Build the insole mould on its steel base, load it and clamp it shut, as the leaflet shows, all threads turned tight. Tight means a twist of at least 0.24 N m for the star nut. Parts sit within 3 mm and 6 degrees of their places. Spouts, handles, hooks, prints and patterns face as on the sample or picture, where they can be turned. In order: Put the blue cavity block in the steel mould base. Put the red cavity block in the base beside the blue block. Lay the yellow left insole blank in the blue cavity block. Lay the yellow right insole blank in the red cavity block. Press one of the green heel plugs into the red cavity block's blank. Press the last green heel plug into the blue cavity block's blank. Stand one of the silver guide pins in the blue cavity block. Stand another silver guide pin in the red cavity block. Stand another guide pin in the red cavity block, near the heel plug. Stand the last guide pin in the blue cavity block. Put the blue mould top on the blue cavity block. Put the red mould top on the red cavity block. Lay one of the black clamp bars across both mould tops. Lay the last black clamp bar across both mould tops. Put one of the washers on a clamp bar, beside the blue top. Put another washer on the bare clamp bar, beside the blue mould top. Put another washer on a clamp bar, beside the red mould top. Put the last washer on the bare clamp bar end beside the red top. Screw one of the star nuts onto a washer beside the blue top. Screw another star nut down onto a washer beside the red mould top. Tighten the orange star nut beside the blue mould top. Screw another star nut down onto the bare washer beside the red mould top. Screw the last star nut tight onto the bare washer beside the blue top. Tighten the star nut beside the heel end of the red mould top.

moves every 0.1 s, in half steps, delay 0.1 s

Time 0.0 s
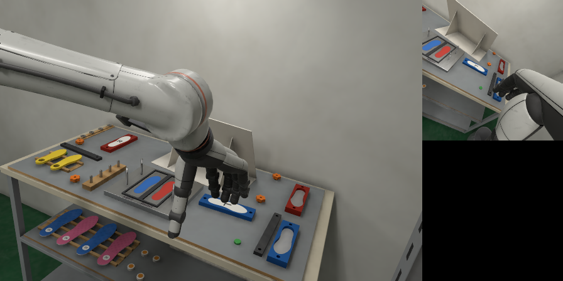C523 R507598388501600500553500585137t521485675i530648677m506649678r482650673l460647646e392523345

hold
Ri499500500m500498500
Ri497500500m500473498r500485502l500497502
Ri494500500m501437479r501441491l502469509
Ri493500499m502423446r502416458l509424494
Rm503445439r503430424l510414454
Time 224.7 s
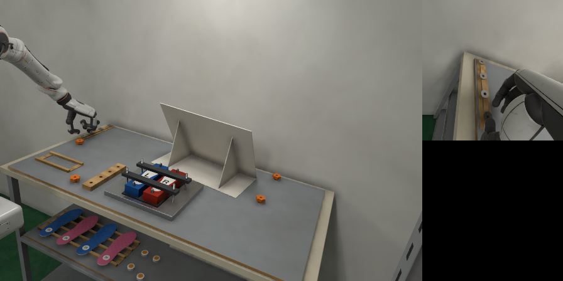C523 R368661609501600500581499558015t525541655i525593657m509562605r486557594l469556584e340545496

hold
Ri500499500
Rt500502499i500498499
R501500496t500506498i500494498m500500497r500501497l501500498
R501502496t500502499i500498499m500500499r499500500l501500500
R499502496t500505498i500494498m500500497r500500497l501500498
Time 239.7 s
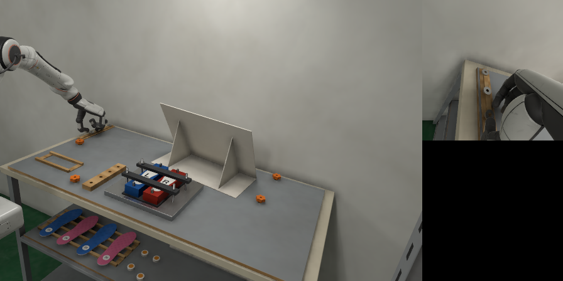C523 R373665622500600500581500559013t524543655i524591657m509561605r486557594l469556585e343555506

hold
hold
hold
Rt500505500i501494500
hold
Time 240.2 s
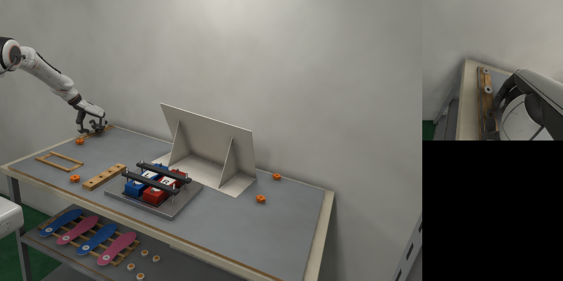C523 R373665622500600500581500559011t524544655i525590657m509561605r486557594l469556585e343555506

Ri501494500
R500498500t500502500i500494500
Rt500502500
R500498498t500499499i500499499
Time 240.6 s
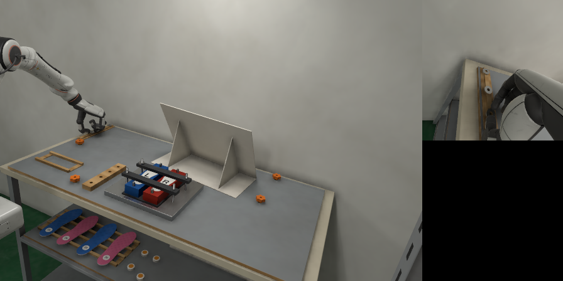C523 R373665622500600500581500559005t524547655i525584658m509561605r486557594l469556585e343555506

Rt501502498i501497498m500500498r500500498l501500498
Ri501497498m500500496r500500496l501500496
Rt501505498i501495498m500500495r500500496
Rm500500495r500500496l501501496
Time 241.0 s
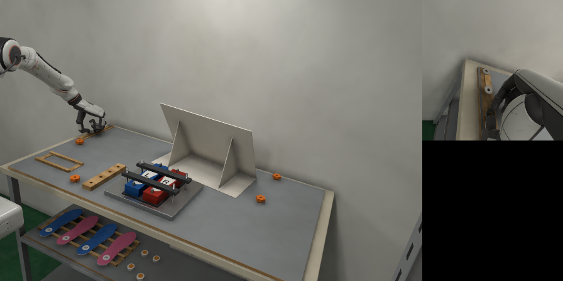C523 R373665622500600500581500559005t525546655i526583657m509562601r486557590l470556581e343555506

Rt500506498m500500495r500500496l501501496
Ri500494498m500500496r500501496
Rm500500496r500501496l500501497
R506486491m500500496r500501496l500501497
